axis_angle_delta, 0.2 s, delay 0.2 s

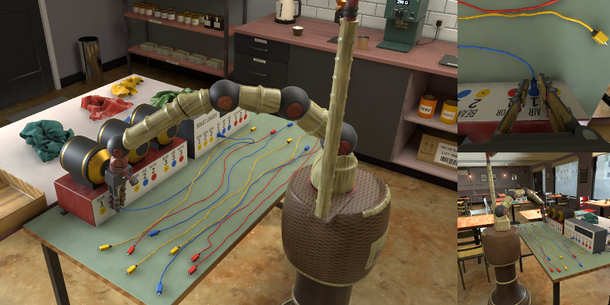R 677 504 69, 18 1 -98, -8 100 0, 24. Base. Camera -508 1332 1135, 53 -68 -51, -78 -62 1

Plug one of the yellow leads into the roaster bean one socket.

position: -0.4 0.0 0.4; rotation: -0.57 0.81 -0.15 0.1
base: 0.0 0.0 0.0
